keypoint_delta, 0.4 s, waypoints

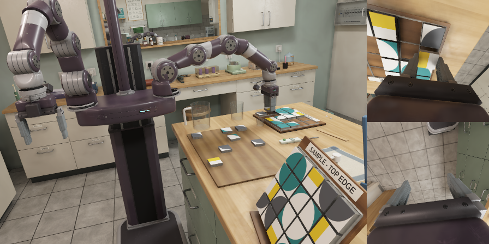R -444 283 722, 0 100 0, 97 0 22, 94. L 428 468 1345, 4 100 1, -24 0 97, 45. Base. Camera 515, -3 35 93, 100 9 0

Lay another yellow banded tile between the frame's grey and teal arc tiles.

R500500500500500500500500500 L500517499501499495498499507 B500500500
